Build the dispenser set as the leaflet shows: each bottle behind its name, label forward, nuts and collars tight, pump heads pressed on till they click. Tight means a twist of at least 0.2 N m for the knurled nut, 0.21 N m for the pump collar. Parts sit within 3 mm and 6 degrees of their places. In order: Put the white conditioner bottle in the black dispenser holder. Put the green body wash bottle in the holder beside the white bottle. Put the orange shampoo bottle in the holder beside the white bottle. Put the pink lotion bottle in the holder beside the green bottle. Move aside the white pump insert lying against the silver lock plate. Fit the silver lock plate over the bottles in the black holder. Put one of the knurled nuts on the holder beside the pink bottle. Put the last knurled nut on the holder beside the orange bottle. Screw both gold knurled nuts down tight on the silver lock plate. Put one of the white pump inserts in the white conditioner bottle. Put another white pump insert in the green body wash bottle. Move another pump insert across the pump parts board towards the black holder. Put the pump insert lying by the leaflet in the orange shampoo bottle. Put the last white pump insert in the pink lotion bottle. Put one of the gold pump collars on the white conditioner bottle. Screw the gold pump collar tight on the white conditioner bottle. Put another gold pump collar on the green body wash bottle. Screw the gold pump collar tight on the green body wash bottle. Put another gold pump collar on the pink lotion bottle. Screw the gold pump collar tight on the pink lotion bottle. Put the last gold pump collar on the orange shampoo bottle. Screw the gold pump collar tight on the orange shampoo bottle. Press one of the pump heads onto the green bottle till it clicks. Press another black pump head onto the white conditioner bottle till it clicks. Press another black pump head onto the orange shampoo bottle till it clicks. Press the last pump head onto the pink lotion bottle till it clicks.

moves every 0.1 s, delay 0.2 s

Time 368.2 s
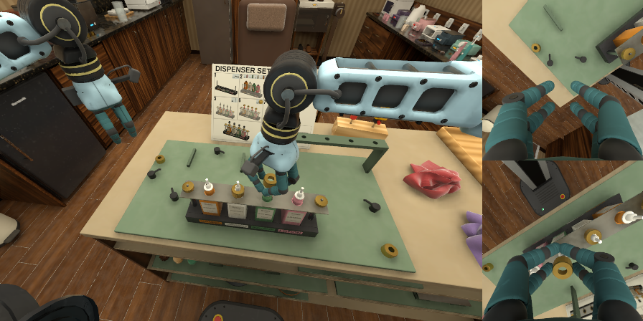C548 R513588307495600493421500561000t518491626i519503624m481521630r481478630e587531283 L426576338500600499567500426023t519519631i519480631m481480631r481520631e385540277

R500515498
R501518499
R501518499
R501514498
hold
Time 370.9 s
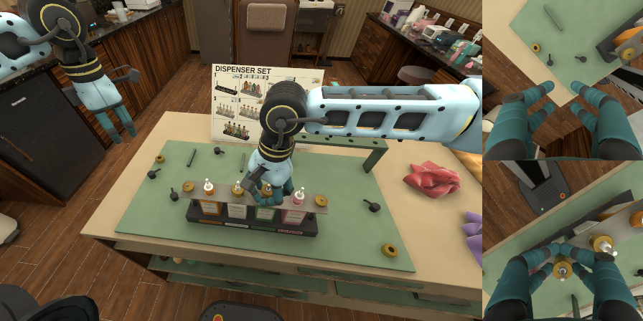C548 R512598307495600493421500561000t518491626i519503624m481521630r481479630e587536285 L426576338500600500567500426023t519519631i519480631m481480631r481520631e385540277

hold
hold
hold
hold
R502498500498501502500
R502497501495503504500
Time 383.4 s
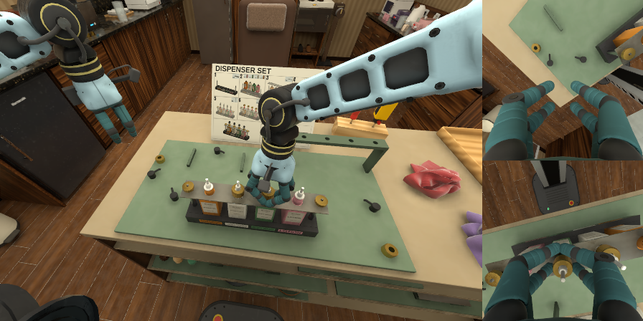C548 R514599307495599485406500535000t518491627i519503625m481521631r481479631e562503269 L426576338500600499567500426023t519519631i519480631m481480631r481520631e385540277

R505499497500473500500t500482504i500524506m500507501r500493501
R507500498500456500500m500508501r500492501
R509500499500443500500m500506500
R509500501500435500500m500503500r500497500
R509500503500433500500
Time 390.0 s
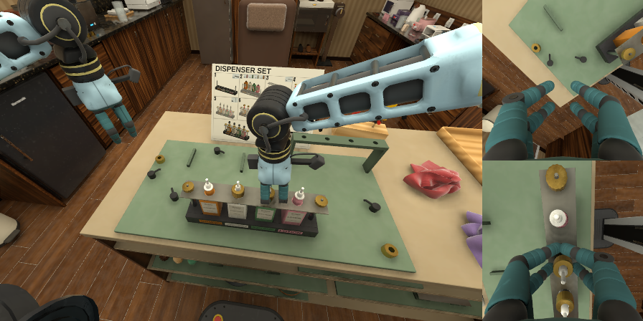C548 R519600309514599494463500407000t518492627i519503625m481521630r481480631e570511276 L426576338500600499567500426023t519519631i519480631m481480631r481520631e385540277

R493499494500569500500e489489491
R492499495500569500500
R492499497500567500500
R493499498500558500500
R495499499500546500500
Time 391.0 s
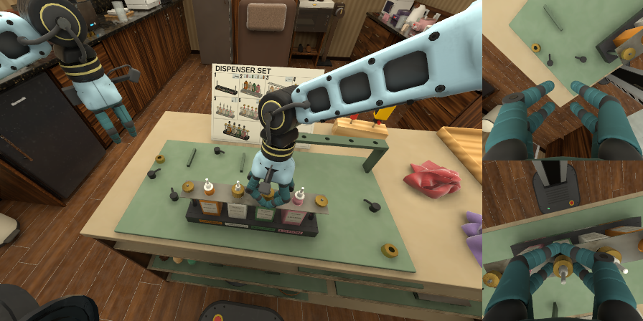C548 R514600306495599485406500535000t518491627i519503625m481521630r481480631e563503270 L426576338500600499567500426023t519519631i519480631m481480631r481520631e385540277

hold
Rt500503498i500494497m500476490r500524490
R502499499501497501500t500494502i500506502m500488496r500512496
R503499499501486501500t500484504i500520506m500502500r500497500
R505499498500473500500t500482504i500525506m500507501r500492501
R507499498500456500500m500507500r500492500
R509500499500444500500m500506500
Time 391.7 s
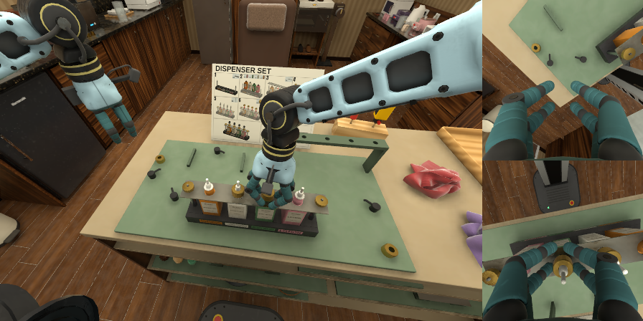C548 R515600307497599485401500516030t518475631i519522630m481525631r481475631e564504270 L426576338500600499567500426023t519519631i519480631m481480631r481520631e385540277

R509500501500436500500m500502500
R509500503500433500500t500499500r500499500
R508499504500432500500
R508499505500432500500
R506500506500432500500r500501500
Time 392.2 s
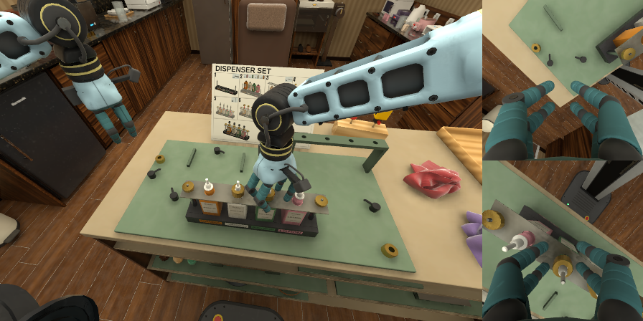C548 R518600308509599488423499436040t518472631i519528631m481529631r481471631e568509275 L426576338500600499567500426023t519519631i519480631m481480631r481520631e385540277

R505500508500432500500e508509506
R503500508500432500500
R500499508501433500500
R498500507501433500500
R497500507500432500500
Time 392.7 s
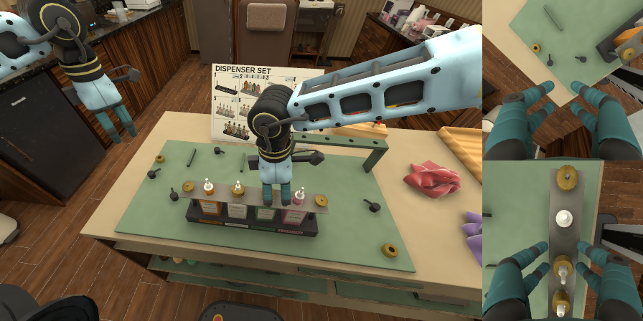C548 R520600312515599503522499403040t518472631i519528631m481529631r481472631e573513278 L426576338500600499567500426023t519519631i519480631m481480631r481520631e385540277

R496500506500432500500e515511504
R495499506500432501500e516512503
R493499504500432501500e517513503
R492499502500432501500e518515503
R492500500500432500500
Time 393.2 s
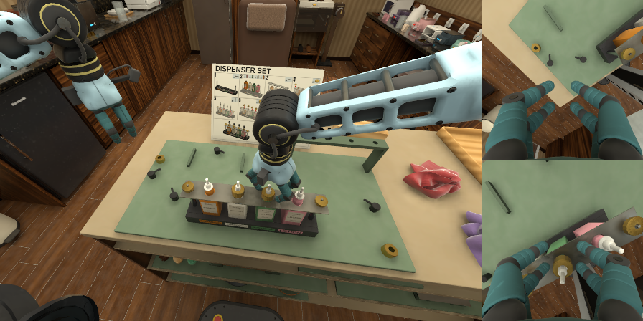C548 R517600315507599513591499458040t518472631i519528631m481529631r481472631e579518279 L426576338500600499567500426023t519519631i519480631m481480631r481520631e385540277

R492500498500434500500
R493500498501442501500
R495500497500454501500
R497500497500471501500
hold
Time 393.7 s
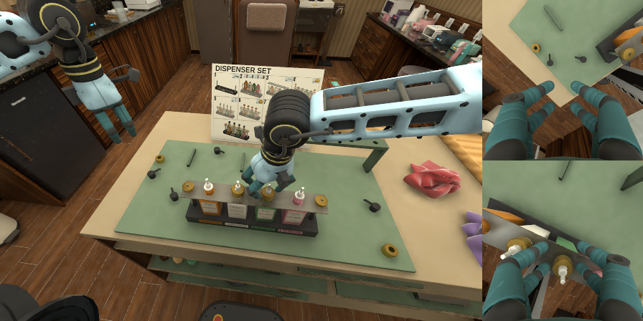C548 R513600315494599514589499545040t518472631i519528631m481529631r481472631e586525281 L426576338500600499567500426023t519519631i519480631m481480631r481520631e385540277

hold
hold
hold
R501499499500501500500t500506500i500494500m500494500r500506500
R502499499501504501500t500512500i500488500m500488500r500512500
R503500499501513501500t500509500i500491500m500491500r500509500
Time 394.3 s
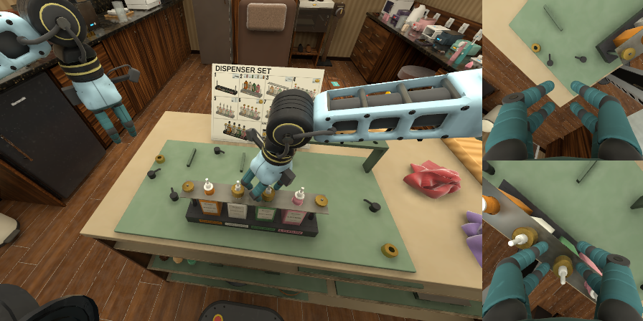C548 R513600315492599513583500556038t518473631i519527631m481527631r481473631e587526281 L426576338500600499567500426023t519519631i519480631m481480631r481520631e385540277

R504500500501524500500t500504499i500493498m500493498r500507498e494491498
R506500500500532500500t500506496i500487494m500484494r500516494e491488498
R506500500500537500500t500512494i500479490m500475489r500525489
R506500500500538500500t500512495i500481491m500474489r500526489
R506500500500536500500t500507498i500489495
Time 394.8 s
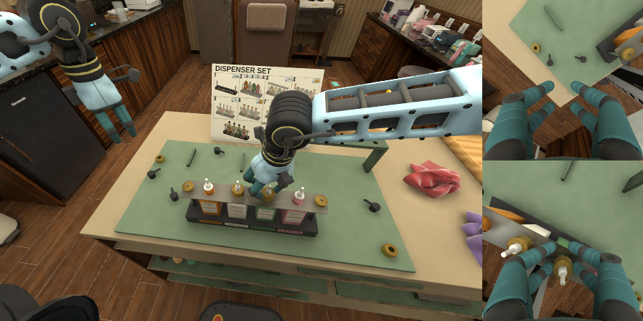C548 R514600315496599515597500525005t518487627i519509626m481521631r481479631e585523280 L426576338500600499567500426023t519519631i519480631m481480631r481520631e385540277

R505499499500526500500t500503499i500495498r500525489
hold
hold
hold
hold
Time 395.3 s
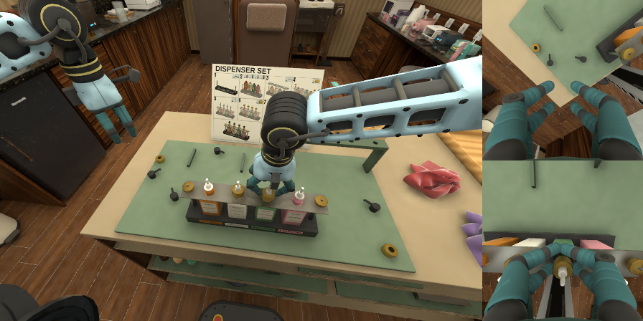C548 R516600315501599516600500491000t518491626i519503624m481521631r481479631e583521280 L426576338500600499567500426023t519519631i519480631m481480631r481520631e385540277

hold
R500499499500501500500t500506497i500491495m500470486r500530486
Ri500490494m500469485r500531485
Rt500506497i500490494
R501499498500502500500
R501499498500505500500
R502499498500508500500
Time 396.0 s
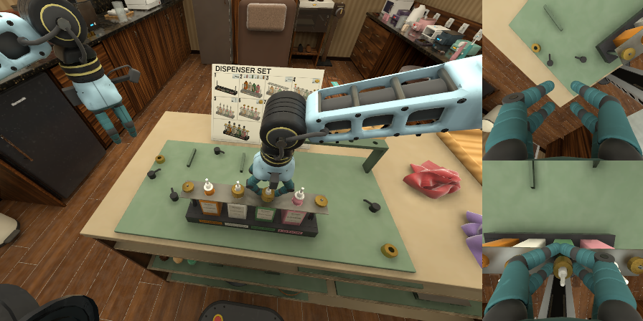C548 R516600315502599516599500489000t518491626i519503624m481521631r481479631e582521280 L426576338500600499567500426023t519519631i519480631m481480631r481520631e384540277

R502499499500508500500
R502499499500507500500r500531484
R502499499500506500500
R502499498500505500500
R502499498500505500500i500490494m500469484
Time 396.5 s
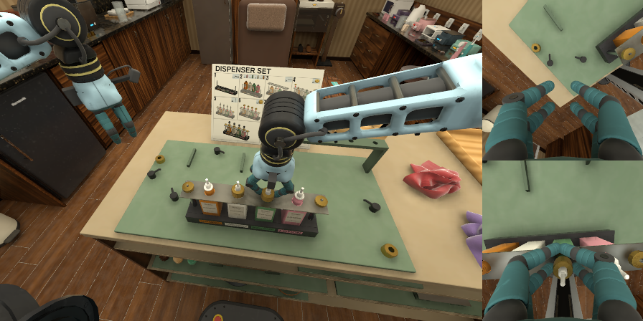C548 R516600315503599515598500480000t518491626i519503624m481521631r481480630e581520280 L426576338500600499567500426023t519519631i519480631m481480631r481520631e385540277

R502499498500506500500
R502499498500508500500
R502499498500511500500t500507496
R502499498500513500500
R502499498500515500500t500507497m500468484
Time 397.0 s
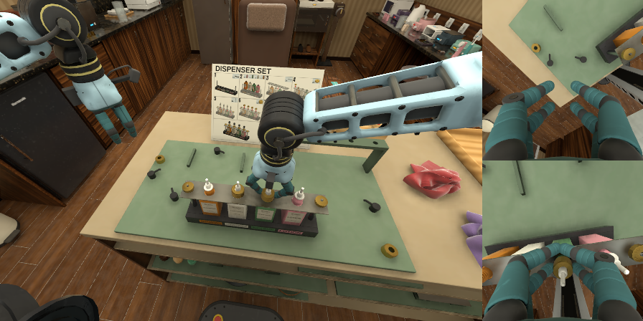C548 R517600315505599515595500470000t518491626i519502624m481521630r481480630e581520279 L426576338500600499567500426023t519519631i519480631m481480631r481520631e384540277

R503499498500515500500i500489493m500467483r500532483e493495498
R503499498500515500500t500508497i500488493r500533483
R502499497500515500500t500508496
R502499497500515500500t500507496i500489493r500532483
R502499497500515500500i500490494m500468484r500531484
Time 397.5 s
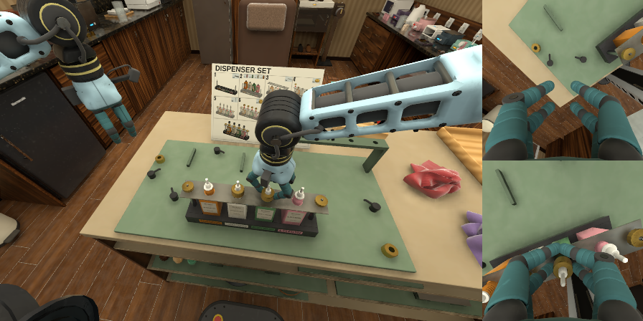C548 R518600315508599513586500450000t518492626i519502624m481521630r481480630e579517279 L426576338500600499567500426023t519519631i519480631m481480631r481520631e385540277

R502499497500514500500t500506497
R502499497500514500500t500507497
R502499497500515500500t500508496i500489493m500467483r500532483
R502499497500515500500
R502499497500515500500
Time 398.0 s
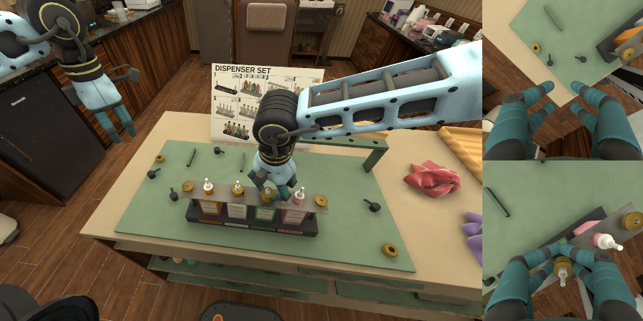C548 R518600314511599511574500432000t518491626i519502624m481521630r481480630e577516278 L426576338500600499567500426023t519519631i519480631m481480631r481520631e384540277

R502499497500515500500
R502499497500514500500
R501499498500510500500
hold
hold
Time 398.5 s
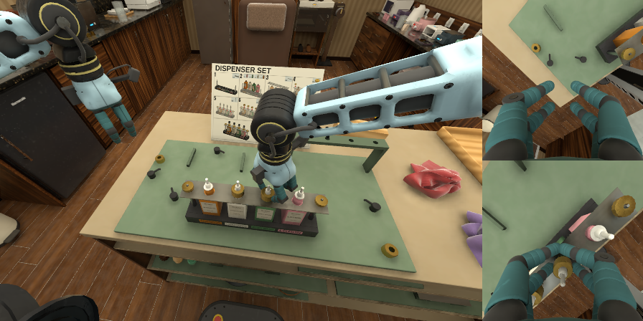C548 R519600313513599509558500418000t518491626i519502624m481521630r481480630e576515278 L426576338500600499567500426023t519519631i519480631m481480631r481520631e384540277

R501500499500500500500
hold
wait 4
R501499498500506500500
R501499497501511501500
R501499497501510501500
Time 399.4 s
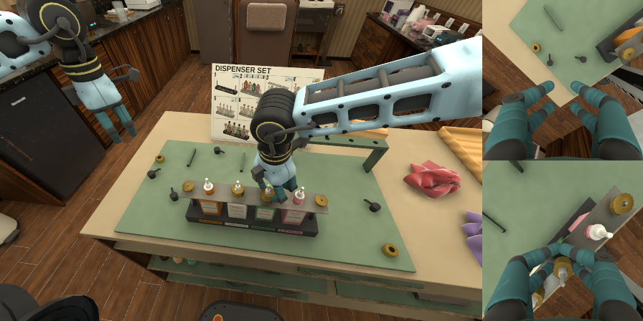C548 R519600314513599508556499417000t518491626i519502624m481521630r481480630e576516279 L426576338500600499567500426023t519519631i519480631m481480631r481520631e385540277

hold
hold
R501499498500501500500
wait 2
R501499498500507500500
R501499497500513500500
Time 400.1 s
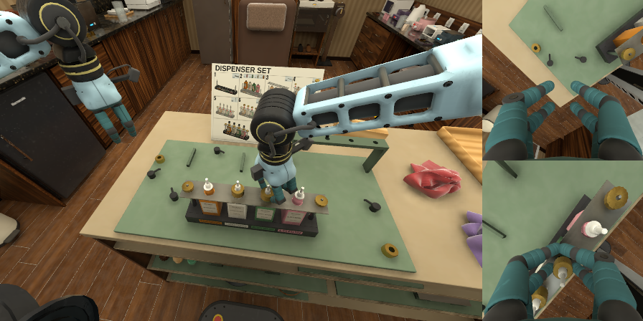C548 R519600313514599508549500413000t518491626i519502624m481521630r481480630e575515278 L426576338500600499567500426023t519519631i519480631m481480631r481520631e385540277

R501499497500512500500
hold
R501499499500503500500
hold
hold
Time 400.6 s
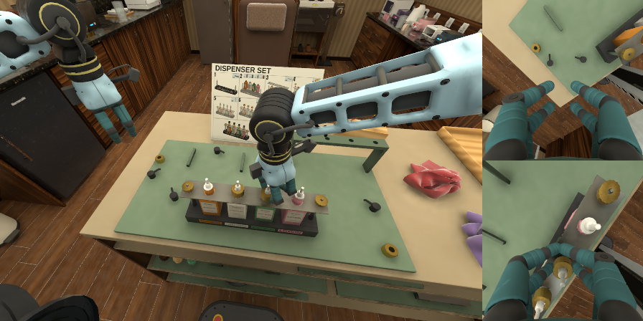C548 R520600313515599506539500408000t518491626i519502624m481521630r481480630e575515278 L426576338500600499567500426023t519519631i519480631m481480631r481520631e385540277

Rr500532483
R500500498500503500500
R501500497500508500500
R501499497500510500500
hold
hold
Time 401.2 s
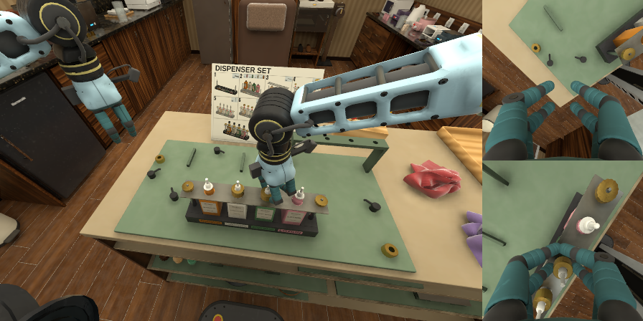C548 R520600312515599505534500406000t518491626i519502624m481521630r481480630e574514278 L426576338500600499567500426023t519519631i519480631m481480631r481520631e385540277

hold
hold
R501500498500506501500
R501500498500509501500
R501499498500509501500
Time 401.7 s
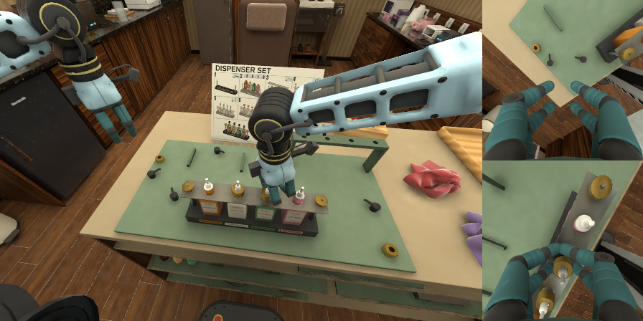C548 R520600312515599504528500404000t518491626i519502624m481521630r481480630e574514278 L426576338500600499567500426023t519519631i519480631m481480631r481520631e385540277

hold
hold
hold
hold
R501499498500503500500
R501499498501505499500
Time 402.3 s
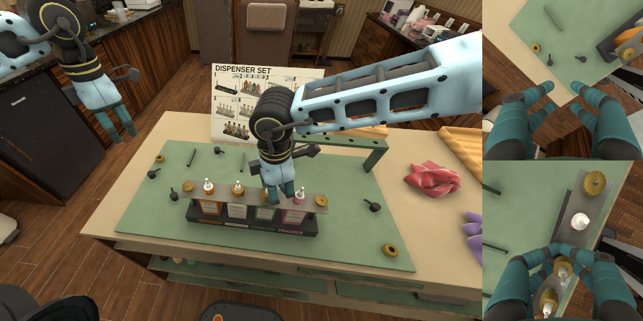C548 R520600312515599503522500403000t518491626i519502624m481521630r481480630e574514278 L426576338500600499567500426023t519519631i519480631m481480631r481520631e385540277

hold
hold
R501500498500502500500
hold
hold
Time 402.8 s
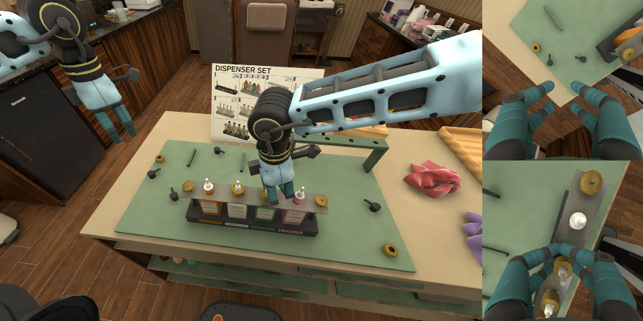C548 R520600312516599503519500402000t518491626i519502624m481521630r481480630e573514278 L426576338500600499567500426023t519519631i519480631m481480631r481520631e385540277

R501499499
Rt500506497i500491495m500469485r500530485
R501499499500500500500t500497501i500503501m500482493r500517493
Rt500485504i500519506m500499499r500500499
Rt500481505i500526507m500507501r500492501
Rm500508501r500492501
R501498499m500508500r500492501
R501498499500501500500m500503500r500497500
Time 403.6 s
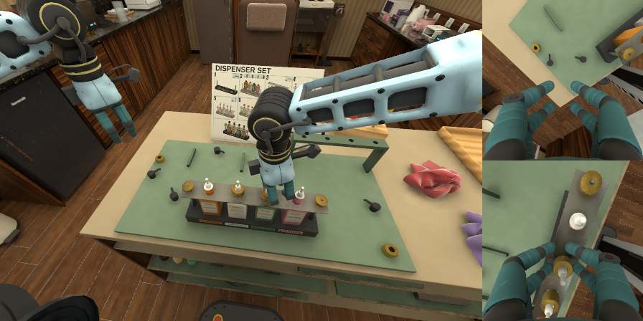C548 R520600312516599503519500402033t518474631i519523630m481526631r481474631e573514278 L426576338500600499567500426023t519519631i519480631m481480631r481520631e385540277

hold
Rm500499500
hold
hold
R499488498t500496500i500504500m500503500r500496500
R500476497500498501500
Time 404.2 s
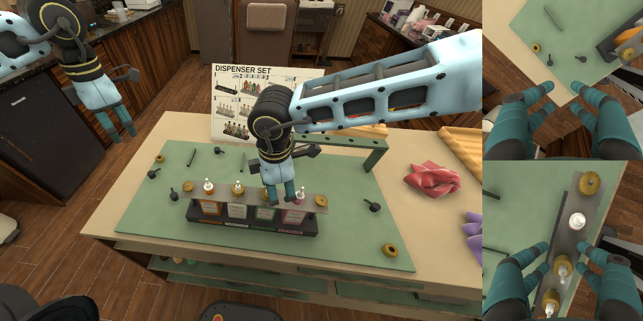C548 R520600312516599503518500402040t518472631i519528631m481529631r481471631e573514278 L426576338500600499567500426023t519519631i519480631m481480631r481520631e385540277

R512466493499489502500m500503500r500497500
R528463489498478502500
R546469485496468502500e552500472
R557478483496461502500e561509468
R563488482496457502500e565518464
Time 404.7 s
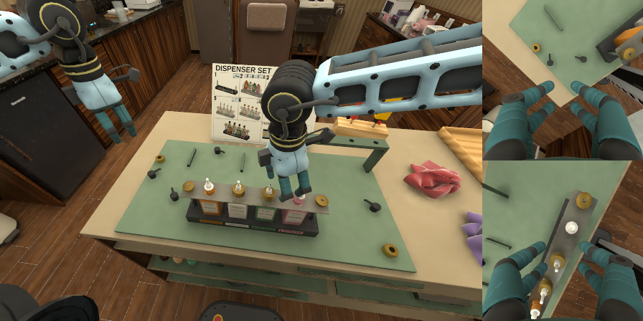C548 R529586308512599504543499410048t518468631i519532631m481532631r481468631e585511271 L426576338500600499567500426023t519519631i519480631m481480631r481520631e385540277

R565495481496455502500e565527461
R566505481496455502500e561536458
R565514482497455502500e556543455
R563525482498456501500
R560533482499458501500
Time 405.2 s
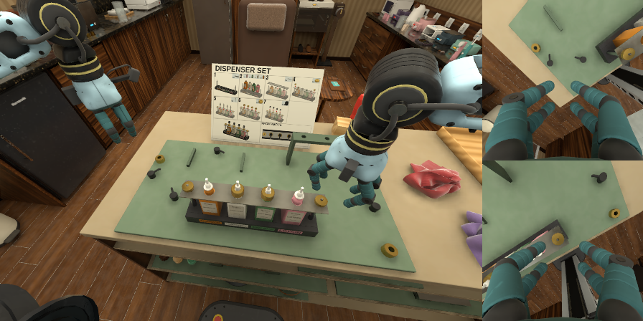C548 R556587301505600506589499455048t518468631i519532631m481532631r481468631e612523253 L426576338500600499567500426023t519519631i519480631m481480631r481520631e384540277

R556541483499461501500
R553546483499463500500e525562454
R550549484500465500500
R549551485501466500500
R546549486501468500500
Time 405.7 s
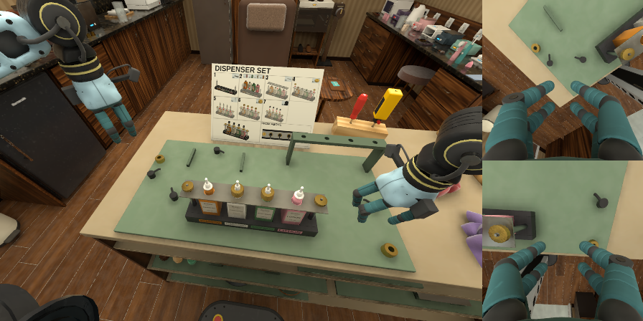C548 R577603296499600506600501504048t518468631i519532631m481532631r481468631e626548233 L426576338500600499567500426023t519519631i519480631m481480631r481520631e384540277

R542545486501471500500
R534536488501477499500
R526528491501482499500
R516517494501489499500e498504490
Re499499496
